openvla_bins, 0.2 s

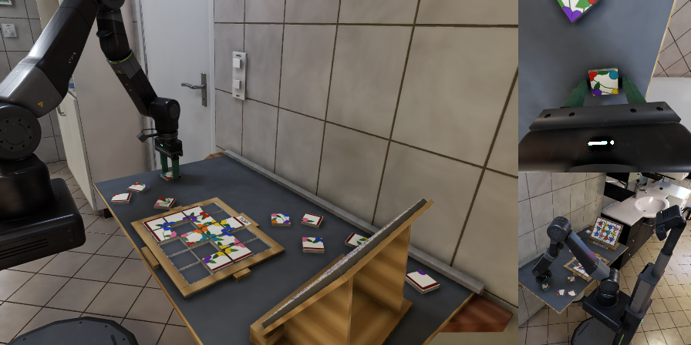R -315 -1 1150, -4 92 40, -68 -32 66, 66. Base. Camera 500, 4 -92 -40

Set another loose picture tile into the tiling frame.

128 129 128 128 128 128 110 128 128 128
